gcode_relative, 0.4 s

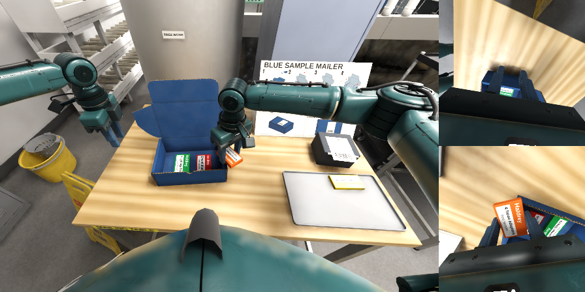R 458 -63 915, 0 0 -100, -54 84 0, 48. L 508 279 961, -1 0 -100, 100 0 -1, 31. Base. Head -4 47. Camera 109 -5 1334, 68 -5 -73, -7 -100 0

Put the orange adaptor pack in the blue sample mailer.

T1 G91 G1 X21.2 Y80.9 Z0.1 A0.0 B0.3 C-16.0 S42.7
